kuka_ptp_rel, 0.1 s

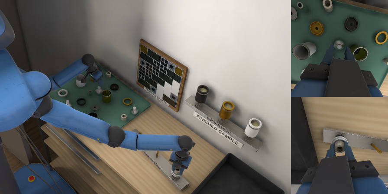R joints 52 56 41 0 -97 115, 478 -719 93, 0 -1 -100, -24 97 -1, 31. L joints -24 29 90 -7 -103 20, 607 15 93, 30 0 -96, -1 -100 0, 38. Torso joints 680. Base. Camera -368 -1126 1573, 54 42 -73, 68 -73 8

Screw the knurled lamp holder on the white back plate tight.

R: PTP_REL {A1 0.00, A2 -0.18, A3 0.80, A4 0.00, A5 -0.59, A6 -0.29}
R: GRIP(17.5)
L: PTP_REL {A1 0.03, A2 -0.06, A3 0.14, A4 0.02, A5 -0.05, A6 -0.02}
